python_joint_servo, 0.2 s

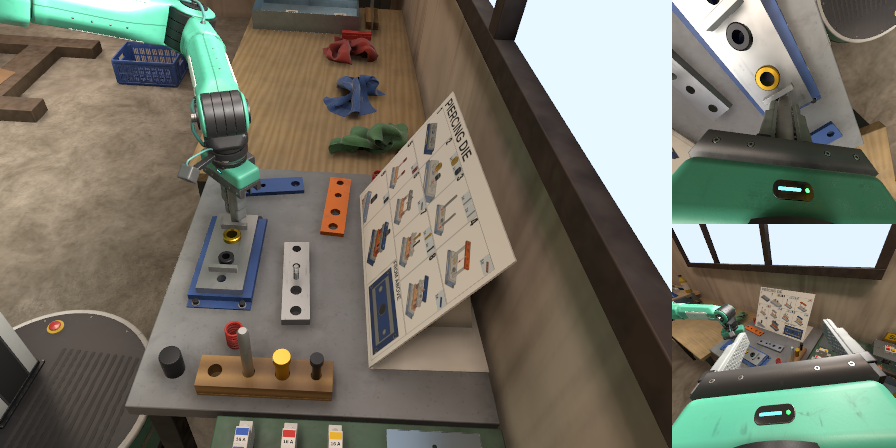R joints -14 62 41 142 -89 45 -7, 452 -312 411, 77 62 -15, 63 -77 11, 110. L joints 67 35 -79 103 -109 91 -61, 553 133 63, 0 0 -100, -80 60 0, 19. Torso joints 691. Camera 785 -515 671, -4 72 -69, 99 11 5
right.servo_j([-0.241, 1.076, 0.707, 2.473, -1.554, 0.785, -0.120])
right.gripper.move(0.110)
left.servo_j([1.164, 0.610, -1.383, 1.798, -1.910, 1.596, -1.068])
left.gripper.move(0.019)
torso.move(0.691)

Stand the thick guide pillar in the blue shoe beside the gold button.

right.servo_j([-0.243, 1.072, 0.710, 2.476, -1.554, 0.786, -0.121])
left.servo_j([1.163, 0.609, -1.383, 1.796, -1.910, 1.597, -1.069])
left.gripper.move(0.034)
